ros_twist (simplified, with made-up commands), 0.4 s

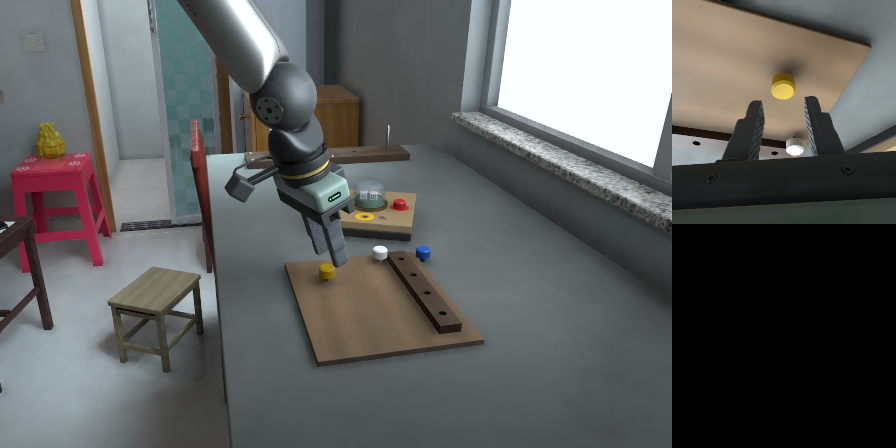R 562 -65 54, 30 0 -95, -1 100 0, 34. Base. Camera 187 -629 383, 52 76 -39, 83 -56 1

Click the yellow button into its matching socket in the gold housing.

twist: {linear: {x: -0.004, y: 0.002, z: -0.048}, angular: {x: 0.00, y: 0.00, z: 0.00}}
gripper: {position: 0.034}
cmd_vel: {linear: {x: 0.000, y: 0.000}, angular: {z: 0.000}}
